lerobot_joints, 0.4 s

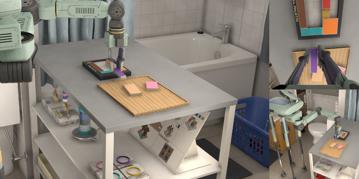R joints -73 106 87 99 73 90 -113, 698 185 72, 0 -1 -100, 100 -7 0, 23. Torso joints 613. Base. Camera -120 -1435 745, 45 80 -39, 88 -48 4
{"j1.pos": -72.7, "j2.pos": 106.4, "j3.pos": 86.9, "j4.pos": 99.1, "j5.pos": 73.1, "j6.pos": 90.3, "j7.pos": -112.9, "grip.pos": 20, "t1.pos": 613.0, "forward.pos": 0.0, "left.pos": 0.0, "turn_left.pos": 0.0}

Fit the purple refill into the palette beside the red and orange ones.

{"j1.pos": -70.5, "j2.pos": 105.0, "j3.pos": 89.9, "j4.pos": 81.2, "j5.pos": 75.3, "j6.pos": 92.5, "j7.pos": -99.2, "grip.pos": 16, "t1.pos": 613.0, "forward.pos": 0.0, "left.pos": 0.0, "turn_left.pos": 0.0}
